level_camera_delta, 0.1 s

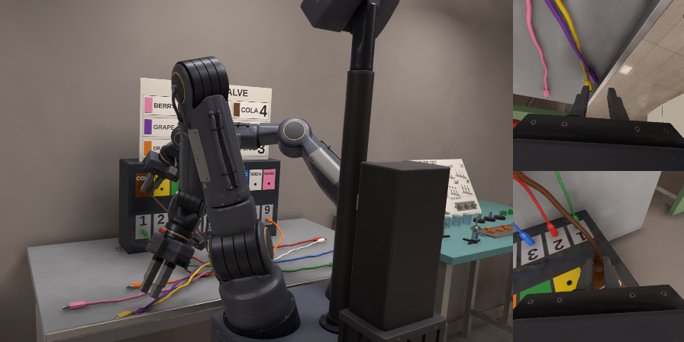R -320 261 1304, -54 79 29, -80 -37 -47, 14. L -217 414 919, -36 85 -39, 73 0 -68, 29. Base. Camera 475, 1 14 99, 100 -5 0

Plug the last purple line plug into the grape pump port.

R496500506500500500486 L497501501500493500488 B500500500
